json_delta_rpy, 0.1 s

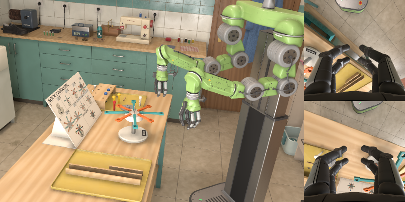R 447 -301 1053, 0 0 -100, 26 97 0, 34, tips 18 -25 146, 18 25 146, -18 25 146, -18 -24 147. L 490 87 1052, -1 0 -100, -10 100 0, 22, tips 18 19 147, 18 -19 147, -18 -19 146, -18 19 146. Base. Camera 1304 1197 1809, -43 -80 -43, -89 44 7

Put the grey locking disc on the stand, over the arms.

{"base": {"forward": -5.0, "left": -24.9, "turn_left": 3.5}}
